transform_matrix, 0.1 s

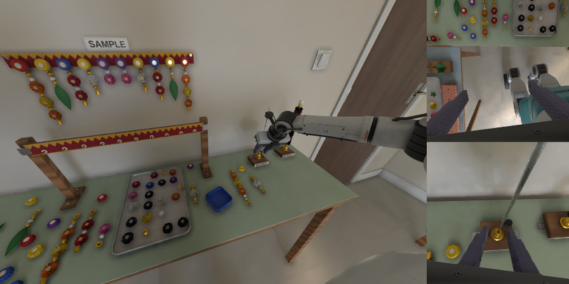R 569 -502 74, 47 -17 -87, -34 -94 0, 41. L 261 267 378, 0 0 -100, 0 -100 0, 128. Head -26 33. Camera 151 -38 511, 75 -36 -55, -43 -90 0
right matrix: 0.813 -0.342 0.471 0.569 -0.297 -0.940 -0.169 -0.502 0.500 -0.002 -0.866 0.074; gripper: 0.041
left matrix: 1.000 0.000 -0.001 0.261 0.000 -1.000 0.000 0.267 -0.001 0.000 -1.000 0.378; gripper: 0.128
head: -0.446 0.583

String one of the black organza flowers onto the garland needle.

right matrix: 0.815 -0.338 0.471 0.536 -0.294 -0.941 -0.167 -0.484 0.500 -0.002 -0.866 0.079
left matrix: 1.000 0.002 0.000 0.260 0.002 -1.000 0.000 0.267 0.000 0.000 -1.000 0.378
head: -0.443 0.583
